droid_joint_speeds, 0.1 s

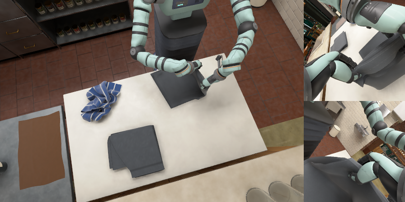R joints 52 32 -34 93 125 -100 -22, 436 -38 1005, -5 17 -98, -28 94 18, 3, tips 13 34 103, 16 51 105, 4 50 105. L joints 73 20 -42 66 100 -94 4, 557 -17 1026, -4 12 -99, -29 95 12, 4, tips 14 -32 104, 18 -49 105, 4 -48 105. Torso joints 304. Base. Camera 850 -357 1943, -28 3 -96, 22 98 -4

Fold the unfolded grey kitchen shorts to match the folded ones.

[-0.01, 0.01, 0.00, 0.00, 0.01, 0.00, -0.01, 1.00, 0.000, 0.000, 0.000, 0.000, 0.000, 0.000, 0.000, 0.000, 0.000, 0.01, -0.01, 0.00, -0.01, 0.00, 0.00, 0.00, 1.00, 0.000, 0.000, 0.000, 0.000, 0.000, 0.000, 0.000, 0.000, 0.000, 0.000, 0.000, 0.000, 0.00]
